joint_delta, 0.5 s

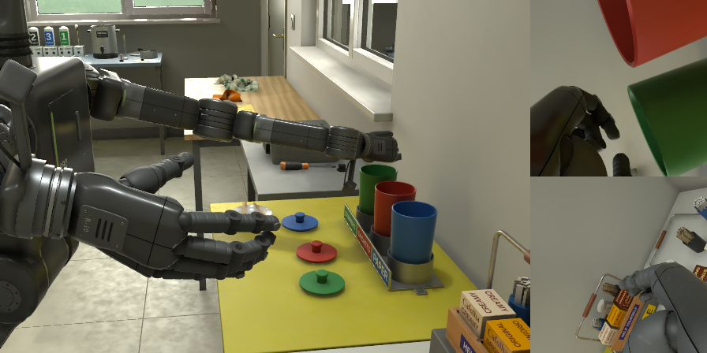R joints 1 54 56 115 -94 78 -90, 385 -470 460, 64 76 -8, 70 -63 -34, 96, tips 15 -12 123, 21 106 124, 4 106 125, -13 107 122, -28 104 102. L joints 69 28 -68 47 -5 -64 11, 701 458 196, 5 93 -38, -100 5 0, 7, tips 17 -32 107, 18 -63 108, 6 -44 73, -10 -40 66, -21 -39 59. Torso joints 342. Base. Camera 433 -979 662, -2 94 -34, 100 1 0

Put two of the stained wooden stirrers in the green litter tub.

R500499500500500500499500 L418715559847646398542501t500500500i499500500m500501501r500500500l500500500 B500500500
